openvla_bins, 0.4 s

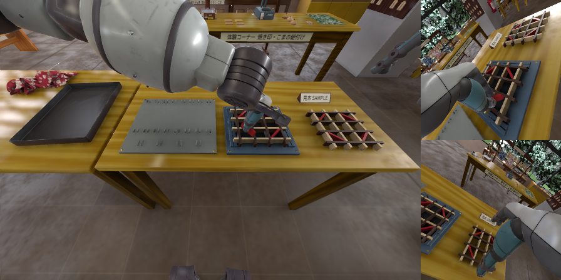R 465 -143 340, 0 61 79, 4 -79 61, 119, tips 21 -14 152, 30 130 154, 6 130 155. L 134 -50 492, -7 55 83, -61 63 -47, 0, tips 21 -48 153, 24 -69 155, 9 -55 79. Base. Head 3 52. Camera 421, 0 -61 -79

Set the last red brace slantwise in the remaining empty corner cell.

128 128 128 128 128 128 255 128 128 128 128 128 128 128 128 128 127 130 130 137 129 116 0 129 127 128 128 128 128 128 127 128 128 128 128 128 128
